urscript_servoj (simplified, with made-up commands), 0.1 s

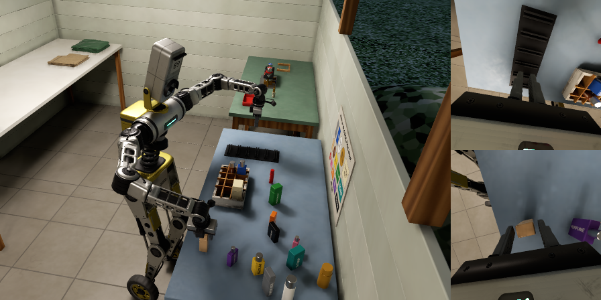R joints 98 61 -116 81 -62 71 -92, 462 -342 86, -7 33 -94, 98 21 0, 49. L joints 110 82 -103 97 -86 96 29, 389 460 196, 0 0 -100, 25 -97 0, 13. Torso joints 464. Base. Camera 924 -1293 1189, -32 78 -54, 91 41 5
right: servoj([1.7056, 1.0686, -2.0245, 1.4062, -1.0789, 1.2406, -1.5996])
right: rq_move(141)
left: servoj([1.9202, 1.4382, -1.8052, 1.6994, -1.5082, 1.6750, 0.5130])
left: rq_move(226)
set_torso([0.464])
set_base([0.000, 0.000, 0.0000])

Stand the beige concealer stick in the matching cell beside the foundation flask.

right: rq_move(208)
